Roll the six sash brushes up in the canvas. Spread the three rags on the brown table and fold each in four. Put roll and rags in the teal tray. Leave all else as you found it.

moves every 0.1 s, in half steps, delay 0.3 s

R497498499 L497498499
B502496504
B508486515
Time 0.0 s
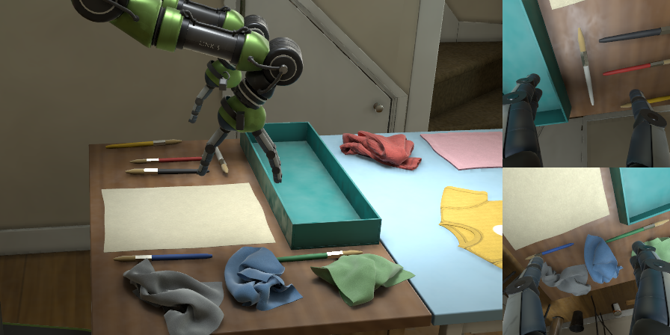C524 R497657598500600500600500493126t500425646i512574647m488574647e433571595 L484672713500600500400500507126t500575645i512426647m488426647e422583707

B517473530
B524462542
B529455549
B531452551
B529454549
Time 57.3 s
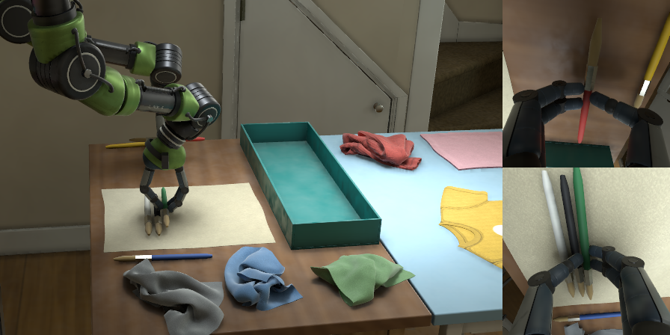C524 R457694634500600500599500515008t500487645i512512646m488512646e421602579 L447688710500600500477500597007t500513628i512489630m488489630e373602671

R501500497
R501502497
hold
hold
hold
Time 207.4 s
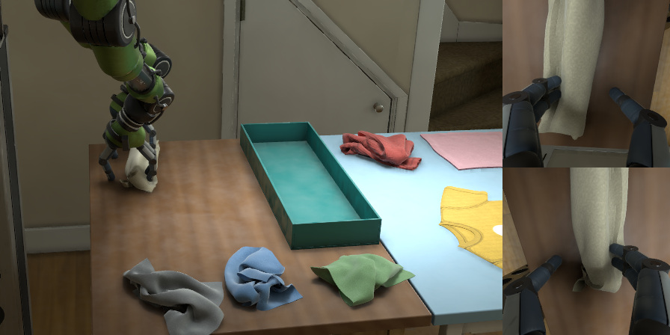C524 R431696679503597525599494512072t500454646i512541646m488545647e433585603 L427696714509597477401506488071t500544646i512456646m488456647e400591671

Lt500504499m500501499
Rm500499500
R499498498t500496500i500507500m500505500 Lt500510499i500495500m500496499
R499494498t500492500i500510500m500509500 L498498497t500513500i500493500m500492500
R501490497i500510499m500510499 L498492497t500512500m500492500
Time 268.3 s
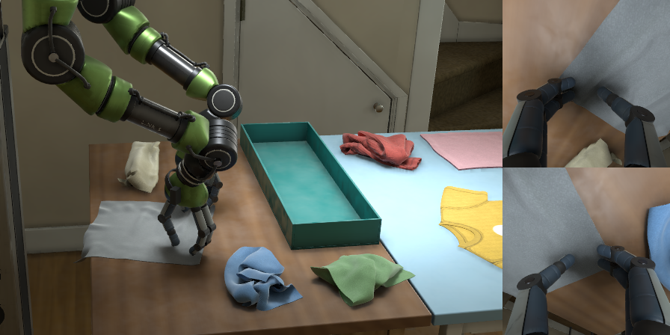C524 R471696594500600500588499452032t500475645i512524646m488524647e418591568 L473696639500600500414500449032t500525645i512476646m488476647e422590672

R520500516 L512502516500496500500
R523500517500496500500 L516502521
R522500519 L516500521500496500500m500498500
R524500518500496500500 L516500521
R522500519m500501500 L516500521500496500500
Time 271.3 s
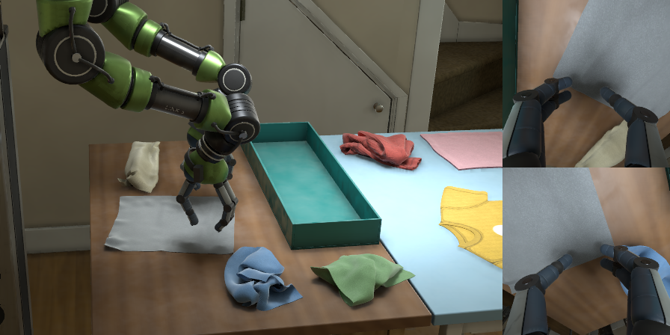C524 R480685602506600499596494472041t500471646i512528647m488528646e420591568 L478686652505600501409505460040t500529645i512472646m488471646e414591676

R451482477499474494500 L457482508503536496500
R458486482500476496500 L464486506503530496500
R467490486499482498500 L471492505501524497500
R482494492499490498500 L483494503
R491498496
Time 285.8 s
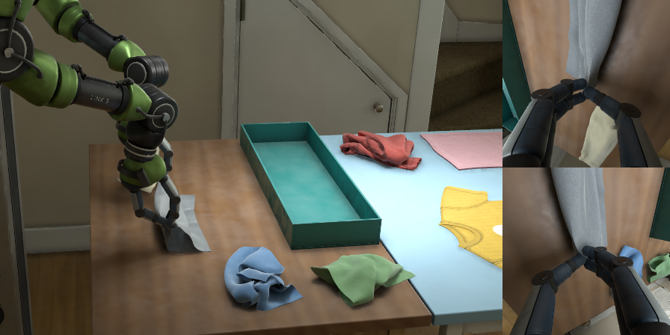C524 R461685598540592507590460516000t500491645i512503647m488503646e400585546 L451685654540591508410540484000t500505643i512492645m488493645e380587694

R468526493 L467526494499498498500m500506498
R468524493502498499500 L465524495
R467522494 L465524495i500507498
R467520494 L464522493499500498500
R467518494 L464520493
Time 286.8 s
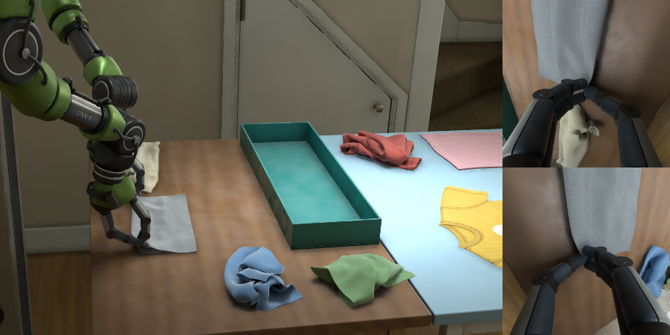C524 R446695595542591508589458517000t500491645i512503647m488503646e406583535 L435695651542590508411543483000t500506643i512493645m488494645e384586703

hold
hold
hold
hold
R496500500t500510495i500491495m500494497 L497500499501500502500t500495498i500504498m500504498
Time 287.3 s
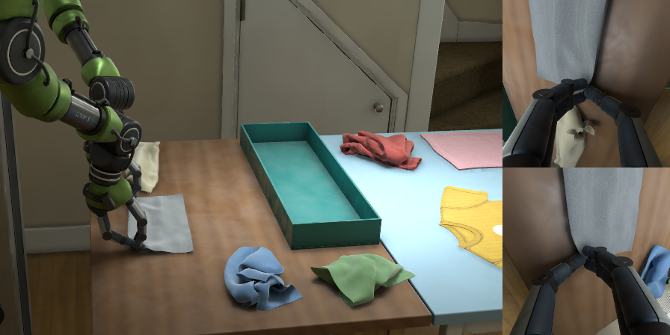C524 R446695595541591508589458517000t500491645i512503647m488503646e406583535 L434695651542591508411542482000t500506643i512493645m488494645e384585704

R494500501499500503500t500500498i500503498m500505499 L495498498499500503500t500506501i500495500m500494500
R493500499t500488500i500516499m500517500 L492498498500500504500t500518502i500484501m500483501
R493498499499500503500t500484501i500520500m500520501 L492498498t500522503i500481502m500480502
R492498498497500504500t500485501i500518501m500516501 L493500499500500504500i500485501
R492498498498500505500t500493500i500510500 L493500499
R493500499i500504500 L493500499498500505500t500504500
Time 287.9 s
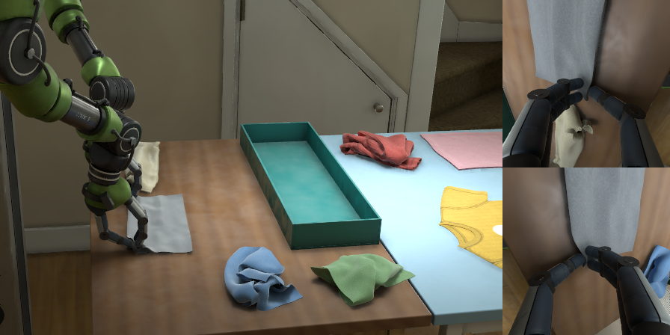C524 R444695595540591508590459517016t500482645i512515646m488516646e407583534 L433695651540591508410540482023t500520645i512481646m488480646e385585704

R493498499500500504500i500501500 L493498499m500499500
R495490498 L494486497498496505500t500504500
R495480496498500505500 L495472496497492506500
R500468491498500505500 L503460489496482509500t500501500
R504460486499500507500 L509458483492474511500t500499500
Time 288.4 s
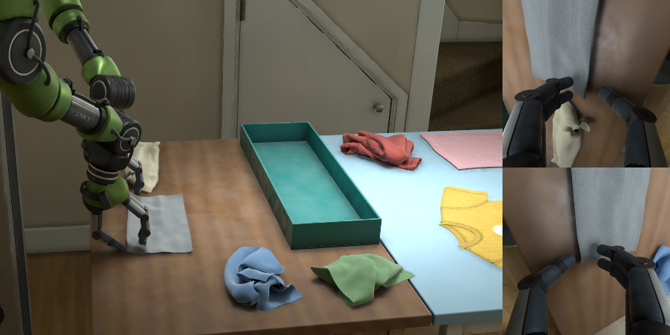C524 R443695594537593507591462518032t500475645i512524646m488524647e407582534 L432694651537593507409537482038t500528645i512473647m488473647e384585704

R512456480498500508500 L515462478492466511500
R518458474498500508500 L519468478492462511500
R524462473497500506500 L522474478493462508500
R527466471498500505500 L523478480493462508500
R530470472498500505500 L522482478493462508500
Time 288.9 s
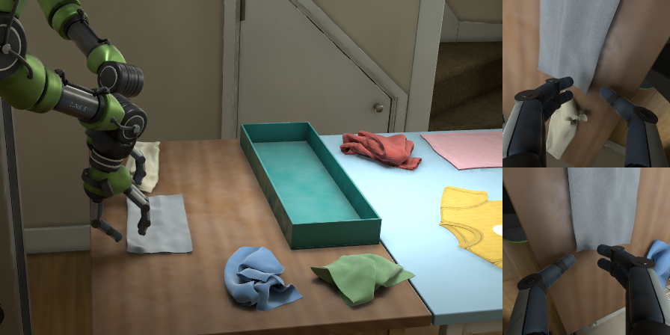C524 R444686591531595506593468518032t500475645i512524647m488524647e397580535 L434686647527596509412529462038t500529645i512473647m488473647e381585702

R533472472498500505500 L524484477493462508500
R537474472497500504500 L522488478492462507500
R539476471497500504500 L522488478492462507500
R539478471497500504500 L524490477492462507500
R540480473 L524492477494462506500
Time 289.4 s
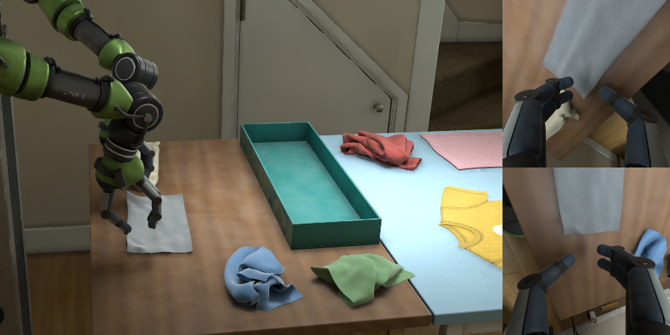C524 R451679585527596506594472519032t500475645i512524647m488524647e386580548 L438682642518598511426521436038t500528645i512473647m488473647e382587697

R543482474499502503500 L522494478494462506500
R543484474 L522494478493462504500
R543484474499500503500 L522496478491462505500
R544486475 L522496478493462504500
R545488477498500501500 L521498477493462504500
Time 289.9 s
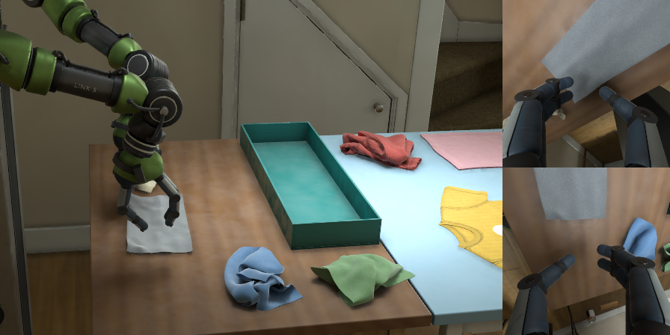C524 R460675578525597505595475518032t500475645i512524647m488524647e386582560 L444680637510599510448514416038t500528645i512473647m488473647e384588694

R547490478 L521500477493462504500
R547490478 L518502476493462504500
R547492481498500501500 L518502476493460504500
R547492482 L518502476492460502500
R548494484 L518504476492462502500
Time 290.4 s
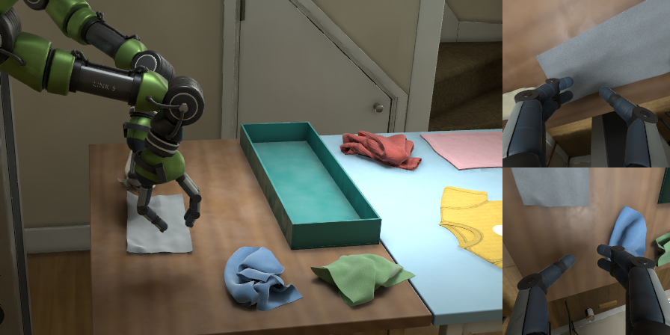C524 R470672573524597505595476518032t500475645i512524647m488524647e393585567 L448680632504600507474508404038t500528645i512473647m488473647e387589691

R548494484 L517506477492462502500
R547496485 L515508478494462501500
R541498486 L512506480494468501500
R532498491 L507506484496476500500
L504504491
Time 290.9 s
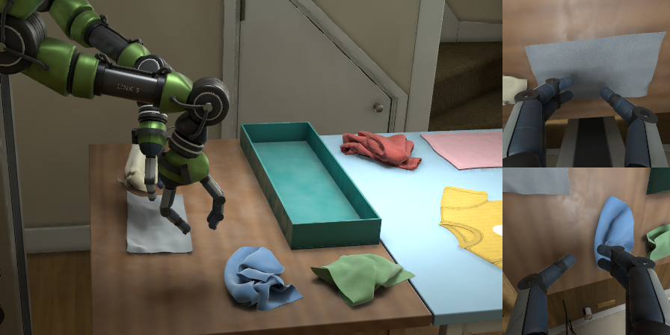C524 R481671569523597505595476519032t500475645i512524647m488524647e402588570 L452681626500600502505502400038t500528645i512473647m488473647e389589690

R506498499501500497500
L499500498500498500500
hold
hold
L501506502t500503500i500497500m500497500
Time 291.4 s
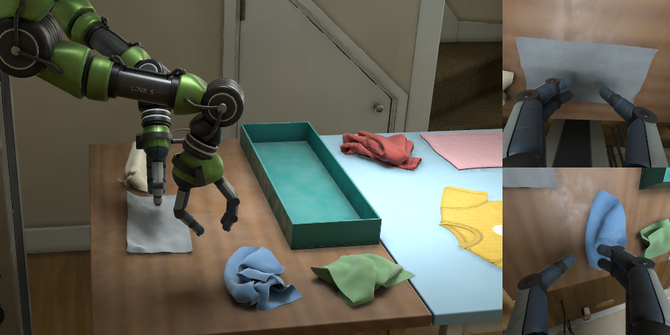C524 R485671568524597505595476519032t500475645i512524647m488524647e406589570 L454682624500600500515500401038t500528645i512473647m488473647e390589690

L504514503
L505526502500498500500
L507534501
L507540501
L505542502499498498500
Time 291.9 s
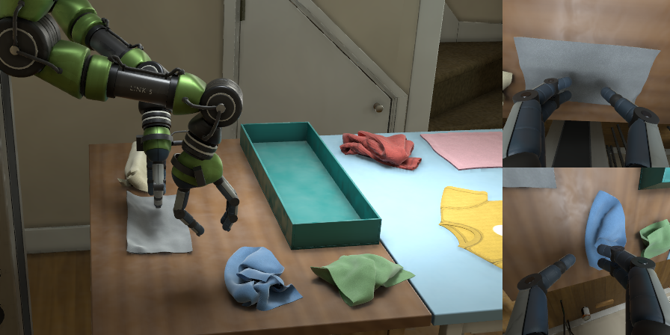C524 R485671568524597505595475519032t500475645i512524647m488524647e405589570 L454685624500600500516500401043t500531645i512470647m488471647e391590689

L503542501
L501542502
L500534500500500500500
L500526500
hold
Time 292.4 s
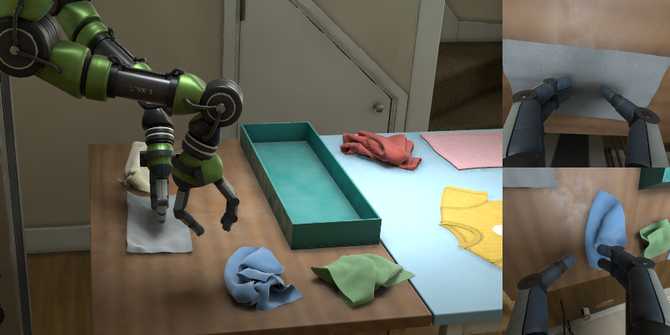C524 R485671568524597505595475519032t500475645i512524647m488524647e405589570 L455694624500600500517500402044t500531645i512470647m488470647e395591686

L498506501
hold
hold
Lt500495500i500505500m500505500
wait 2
Lt500495500i500504500m500505500
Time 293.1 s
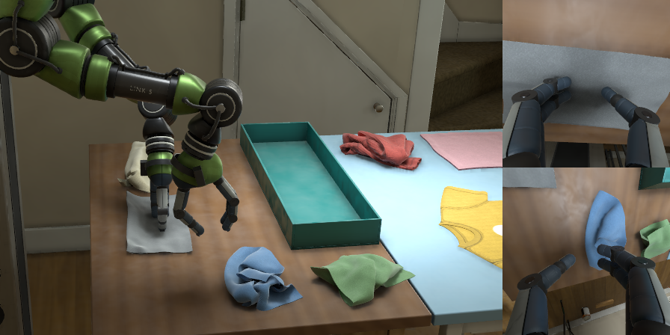C524 R485671568524597505595475519032t500475645i512524647m488524647e405589570 L456697624500600500517500402044t500531645i512470646m488470646e397591684

Li500504500m500505500
Lt500496500i500504500
Lt500496500i500504500m500505500
Lt500496500i500504500
Lt500496500i500504500m500504500
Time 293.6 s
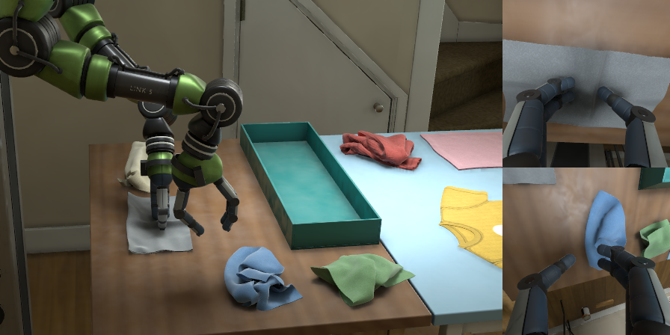C524 R485671568524597505595475519032t500475645i512524647m488524647e405589570 L456697624500600500517500401030t500524645i512477646m488477646e397591684

Lt500496500i500504500m500504500
Lt500496500i500504500m500504500
Lt500496500i500504500m500504500
Lt500496500i500504500m500504500
Lt500496500i500504500m500504500
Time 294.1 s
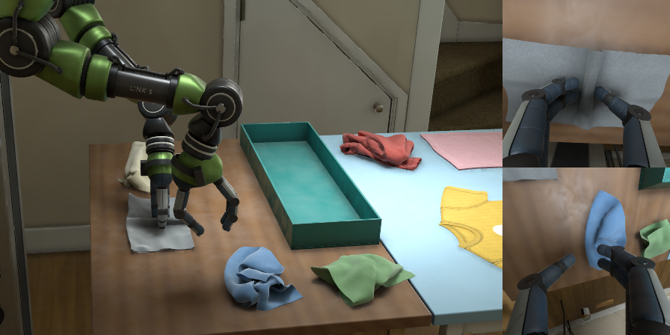C524 R485671568524597505595475519032t500475645i512524647m488524647e405589570 L456697624500600500517500401020t500519645i512482646m488482646e397591684

Lt500496500i500504500m500504500
Lt500496500i500504500m500504500
Lt500495500i500504500m500504500
Lt500495500i500504500m500505500
Lt500500499i500505500m500505500
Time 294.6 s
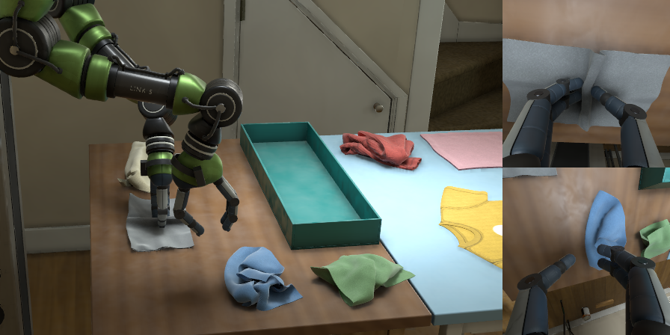C524 R485671568524597505595475519032t500475645i512524647m488524647e405589570 L456697624500600500517500402010t500514645i512488646m488487646e397591684

Li500505500m500506500
Li500506500m500502500
Li500506500
Lt500500501i500506499m500500499
Lt500499500i500502499m500502499
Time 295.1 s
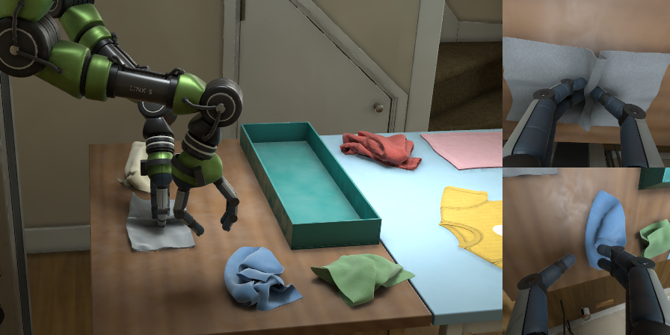C524 R485671568524597505595475519032t500475645i512524647m488524647e405589570 L456697624500600500517500401006t500515645i512493647m488491647e397591684

Lt500494498i500505498m500506498
Lt500489496i500508496m500510497
Lt500487494i500511495m500511496
hold
hold
hold
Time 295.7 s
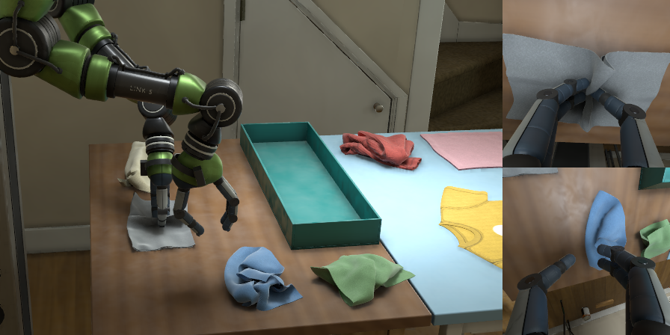C524 R485671568524597505595475519032t500475645i512524647m488524647e405589570 L456697624500600500517500402001t500513645i512496646m488495646e397591684

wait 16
L498498501
L498492501
L498482501t500489496
L501476502
L499472503
L499472503
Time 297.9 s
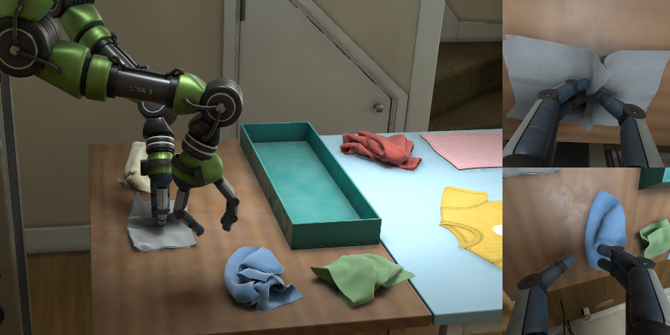C524 R485671568524597505595475519032t500475645i512524647m488524647e405589570 L456696624500600500517500402000t500512644i512497646m488496646e396591685

L501470502
L501470502
L501470502
L501472502
L501476502
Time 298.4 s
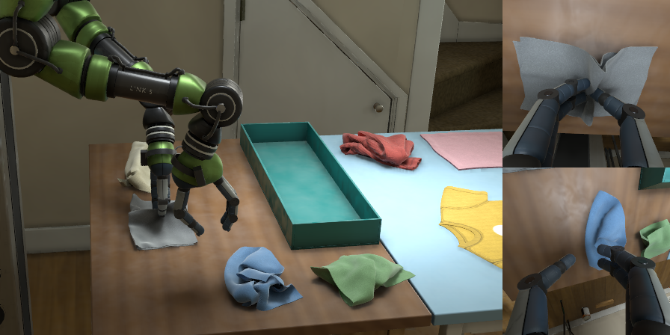C524 R485671568524597505595475519032t500475645i512524647m488524647e405589570 L456690625500600500517500401000t500512644i512497646m488496646e393590687

L501482502
hold
hold
hold
hold
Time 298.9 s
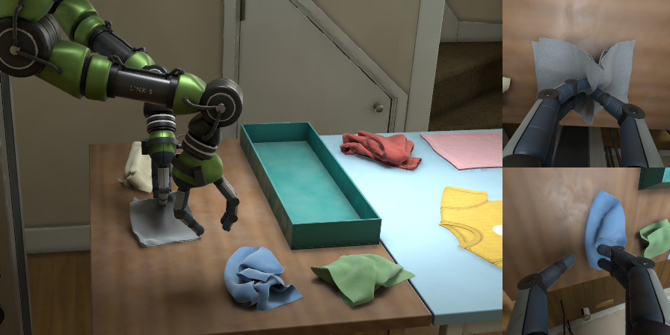C524 R485671568524597505595475519032t500475645i512524647m488524647e405589570 L456685625500600500517500402000t500512644i512497646m488496646e391590688

L500486500
L502472503
L507456508
L512444514501500497500
L519440521
L524442530502500495500
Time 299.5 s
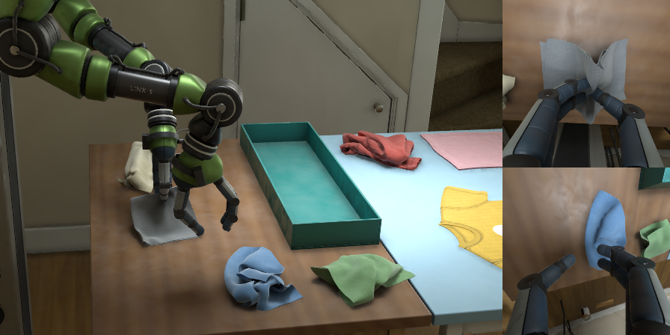C524 R485671568524597505595475519032t500475645i512524647m488524647e405589570 L457681626500600500517500402000t500512644i512497646m488496646e390590689

L528450537502500495500
L533456541502500495500
L533462546502500495500
L533468550502500495500
L533472555502500492500
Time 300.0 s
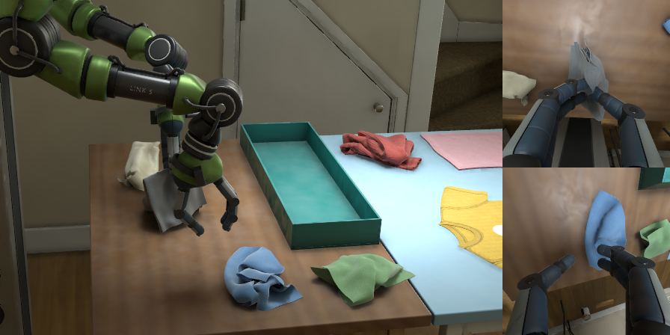C524 R485671568524597505595475519032t500475645i512524647m488524647e405589570 L463669632504600500517500402000t500512644i512497646m488496646e385589689

L532476557502500492500
L531480558502500492500
L531484558502500495500
L530486561502500495500
L529488564500500496500
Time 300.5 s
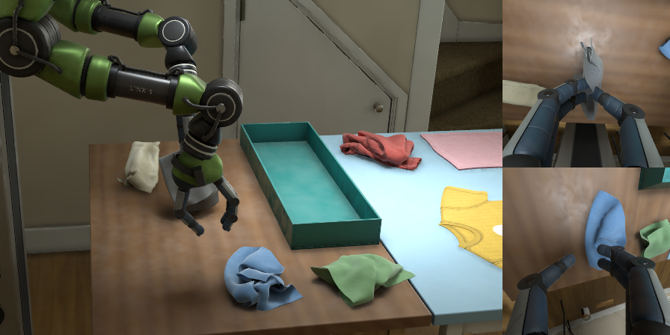C524 R485671568524597505595475519032t500475645i512524647m488524647e405589570 L471662645509600501517499401000t500512644i512497646m488496646e382588685

L526490566499500494500
L523492565499500494500
L519494567
L518496568500500496500
L515498567500500496500
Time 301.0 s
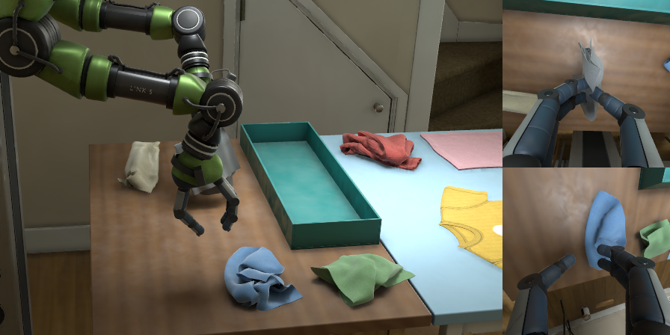C524 R485671568524597505595475519032t500475645i512524647m488524647e405589570 L477660659513599500517497402000t500512644i512497646m488496646e382589679

L513498568498500497500
L510500570498500497500
L508500571495502496500
L505500570495502496500
L503500570494502497500
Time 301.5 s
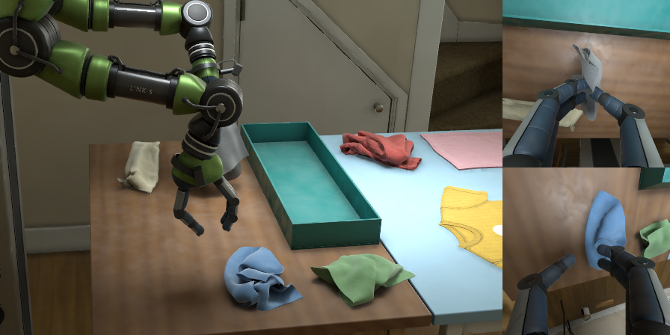C524 R485671568524597505595475519032t500475645i512524647m488524647e405589570 L481659674516599498517495402000t500512644i512497646m488496646e386589674

L498504570495500498500
L495504569493500499500
L492504559493500499500
L493502545495502498500
L494500526
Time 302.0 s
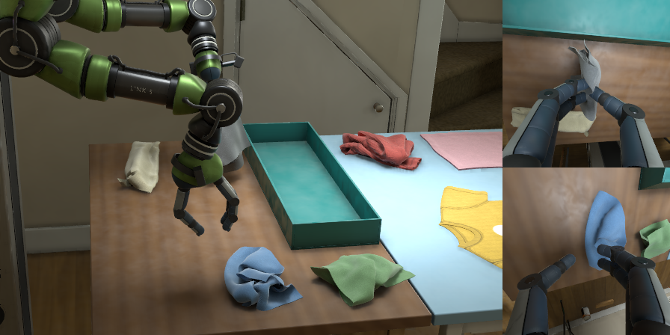C524 R485671568524597505595475519032t500475645i512524647m488524647e405589570 L482660690519598492516489402000t500512644i512497646m488496646e394591672

hold
hold
hold
hold
L499500498
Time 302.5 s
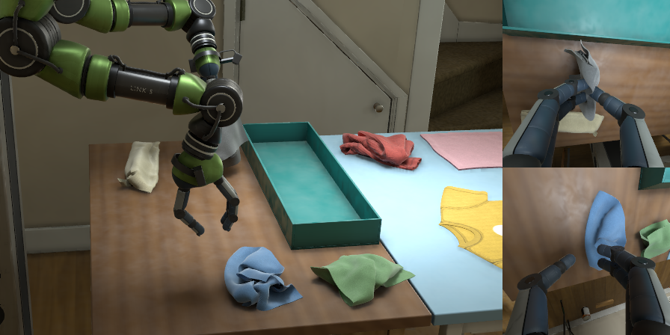C524 R485671568524597505595475519032t500475645i512524647m488524647e405589570 L481660696519598490515487402000t500512644i512497646m488496646e397591673

hold
hold
hold
hold
hold
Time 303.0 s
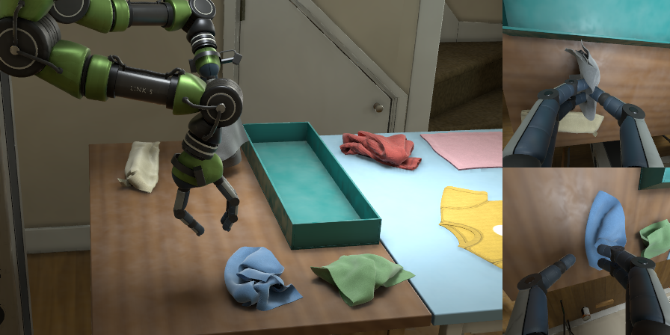C524 R485671568524597505595475519032t500475645i512524647m488524647e405589570 L481661696519598490515487402000t500512644i512497646m488496646e397591673

hold
hold
hold
hold
hold
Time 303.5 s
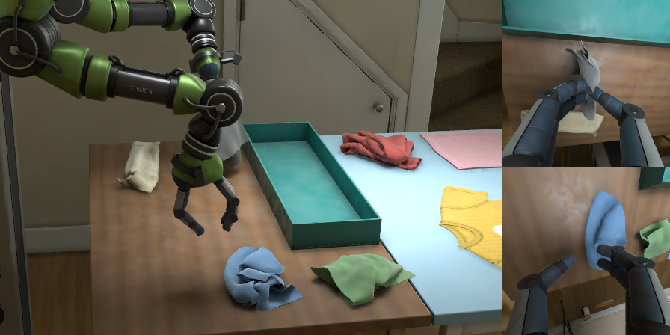C524 R485671568524597505595475519032t500475645i512524647m488524647e405589570 L481661696519598490515487402000t500512644i512497646m488496646e397591673

L496504505
L494510510497500499500
L494518517
L492524523496500500500
L489530525
L487530526497500502500
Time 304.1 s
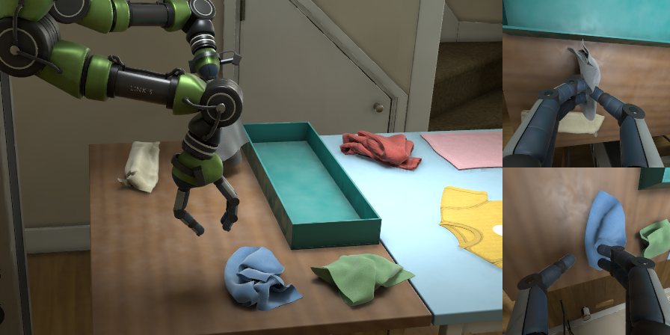C524 R485671568524597505595475519032t500475645i512524647m488524647e405589570 L480662697519597489515486402000t500512644i512497646m488496646e398591673

L489530525497500502500
L490528526497500502500
L490530526
L488528527497500502500
L488530527
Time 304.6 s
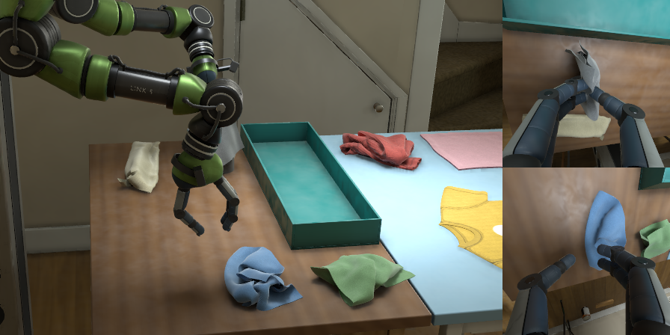C524 R485671568524597505595475519032t500475645i512524647m488524647e405589570 L478668703519597486515483403000t500512644i512497646m488496646e402591676

L488528527497502502500
L490528526
L490528526497500502500
L491528528497500502500
L489526529497500502500
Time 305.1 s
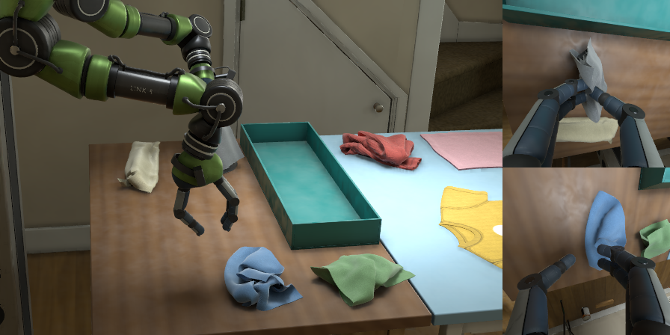C524 R485671568524597505595475519032t500475645i512524647m488524647e405589570 L476675709517597483514481403000t500512644i512497646m488496646e407591681

L489526529
L488526527497500504500
L488526527
L489526529497500502500
L489526529
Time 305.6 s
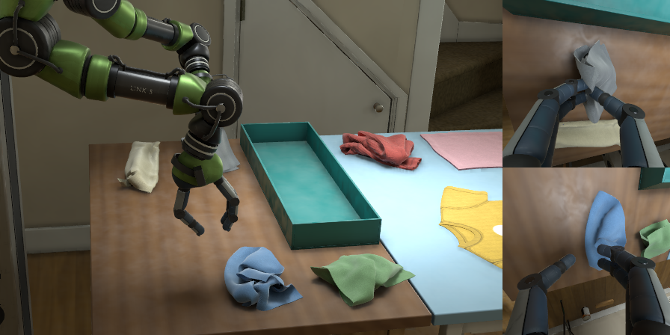C524 R485671568524597505595475519032t500475645i512524647m488524647e405589570 L474681715516597481515478403000t500512644i512497646m488496646e412591686

L490524531497502502500
L490524531
L488522532
L487522530499500503500
L488522532
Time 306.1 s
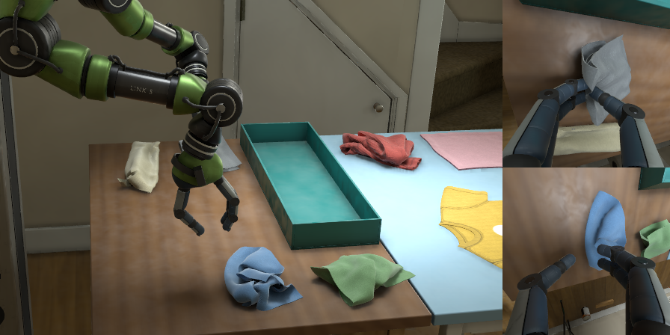C524 R485671568524597505595475519032t500475645i512524647m488524647e405589570 L472688722514596478514476404000t500512644i512497646m488496646e419588697

L489520534499500503500
L489518534498500501500
L489512529
L491508521
L493502513
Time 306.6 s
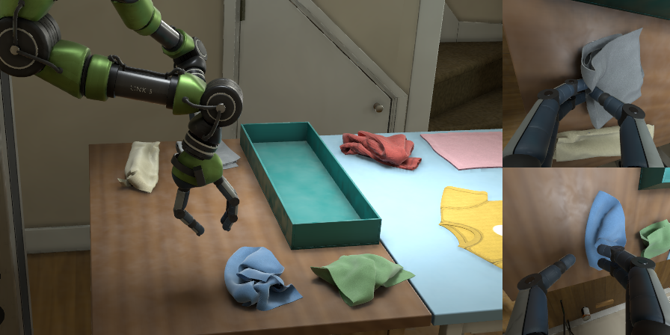C524 R485671568524597505595475519032t500475645i512524647m488524647e405589570 L470693729513596477515475404000t500512644i512497646m488496646e425584709

hold
hold
hold
hold
hold
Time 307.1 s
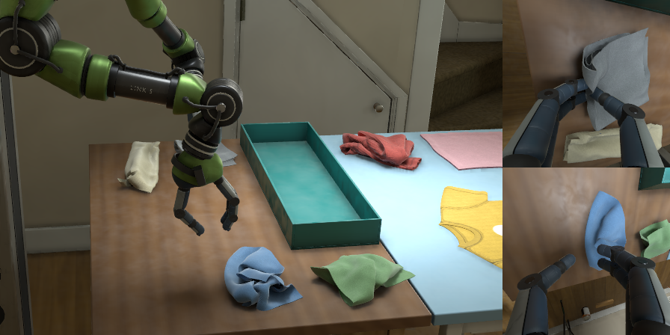C524 R485671568524597505595475519032t500475645i512524647m488524647e405589570 L468695733513596476515474405000t500512644i512497646m488496646e428580716

hold
L501498497
hold
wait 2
L497498499
L496498500503500501500t500495498i500501498m500501499
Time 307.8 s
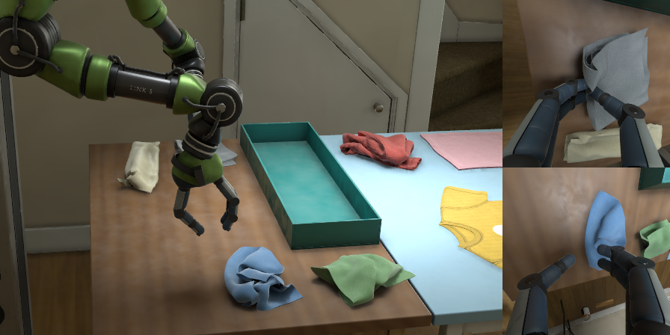C524 R485671568524597505595475519032t500475645i512524647m488524647e405589570 L469695733513596476515474404000t500512644i512497646m488496646e428580715

Lt500506500i500488500m500489500
L496498500503500501500t500513501i500479501m500481501
L498496501504500500500t500515502i500480501m500481501
L497496502t500509501m500488501
L497498502504500500500i500495500
L497498502
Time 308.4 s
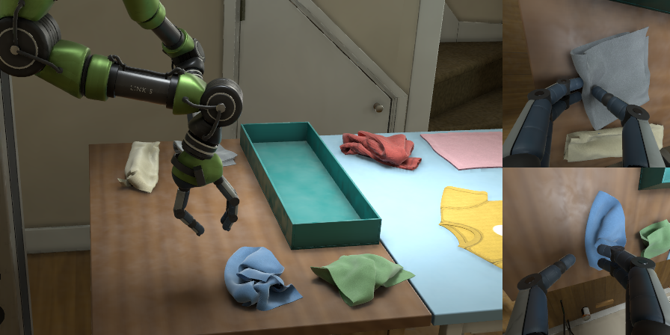C524 R485671568524597505595475519032t500475645i512524647m488524647e405589570 L468695734512597478515476404025t500523645i512480647m488480646e427582713

L498498501503500501500
L498494501503500501500
L497484499505500502500
L497468495507500501500
L496450481512502500500
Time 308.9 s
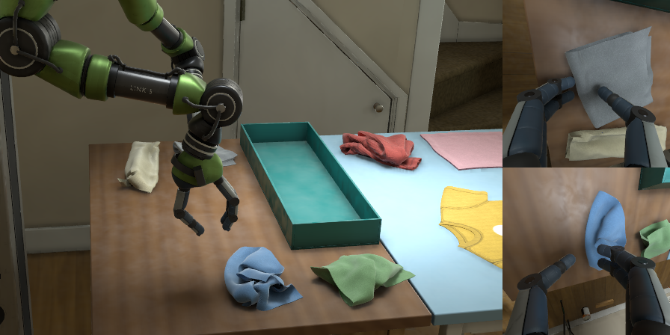C524 R485671568524597505595475519032t500475645i512524647m488524647e405589570 L468694734512597480515479403034t500526645i512475647m488475647e425583710

L497436467515504498500
L497434449515506498500
L499440436515508498500
L498452428512510498500
L498460423511512499500
